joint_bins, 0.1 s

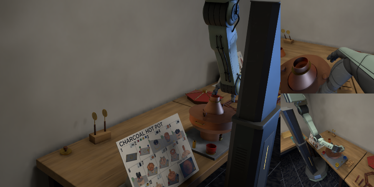R joints 91 26 76 43 -108 -54, 216 -479 246, 10 40 -91, 96 -29 -2, 115, tips 19 -13 148, 31 125 149, 8 126 150, -14 49 81. Torso joints 794. Base. Camera -448 1199 872, 57 -75 -34, -79 -61 2

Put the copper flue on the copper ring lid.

124 129 130 129 124 124 229 128 131 128 128 125 128 128 125 128 128 128 128 128 128 128 128
